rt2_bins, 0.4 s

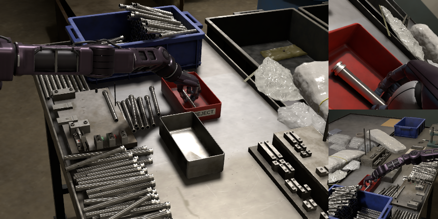R 698 16 18, 10 0 -99, 99 -1 10, 10, tips 12 28 105, 20 51 105, 5 51 106, -8 35 47, -18 35 43. Camera 95 -1388 906, 30 80 -52, 94 -34 2

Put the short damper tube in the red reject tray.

0 128 128 128 128 128 128 175 128 121 128 128 135 128 128 135 128 128 127 132 129 126 130
